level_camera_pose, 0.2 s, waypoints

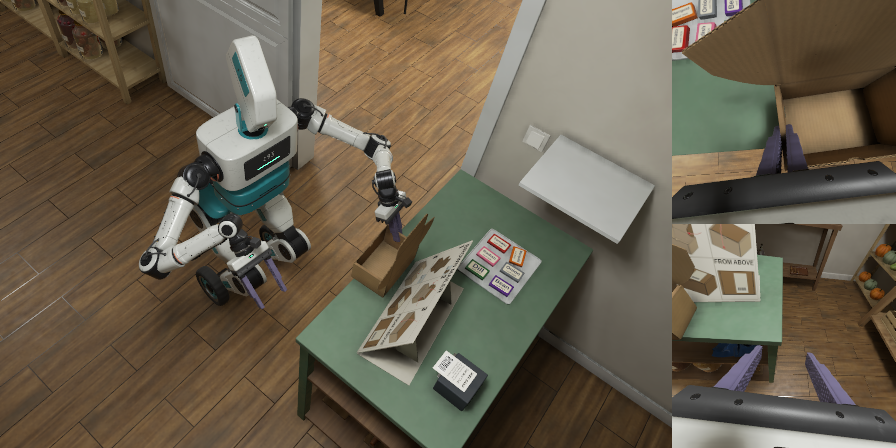R -96 1530 853, 49 71 -51, -72 0 -70, 80. L 333 1596 1148, 30 93 -22, -60 0 -80, 8. Base. Camera 1666, 6 80 60, 100 -7 0
R476882463549571449428500430080 L583899537530593478440500420008 B500500500

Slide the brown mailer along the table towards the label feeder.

L577899528530593478441499419000
